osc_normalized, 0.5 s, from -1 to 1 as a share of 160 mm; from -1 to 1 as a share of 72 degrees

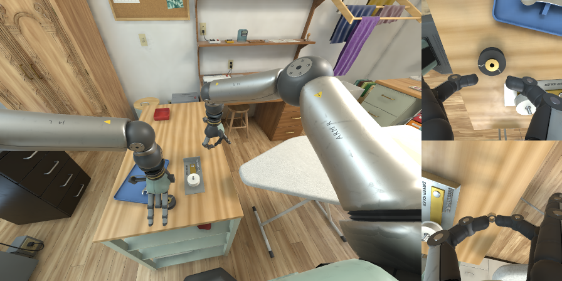R 652 -136 94, 0 0 -100, 41 -91 0, 7, tips 0 -13 129, 23 88 141, 0 12 131, -23 86 142. L 445 102 70, 0 0 -100, 98 -20 0, 38, tips 0 29 129, 23 -103 129, 0 -27 131, -23 -101 131. Base. Head -11 42. Camera 138 -16 606, 73 -15 -67, -20 -98 0

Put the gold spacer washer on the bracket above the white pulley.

[0.000, 0.000, 0.000, 0.000, 0.000, 0.000, 1.00, 0.000, 0.000, 0.000, 0.000, 0.000, 0.000, 0.000, 0.000, 0.000, 0.000, 0.000, 0.000, -0.002, -0.013, -0.149, -0.007, 0.002, 0.000, 0.43, 0.000, -0.008, 0.002, 0.000, 0.000, 0.000, 0.000, 0.000, 0.000, 0.000, -0.006, -0.006, 0.000, 0.000, 0.000, 0.000, 0.000]
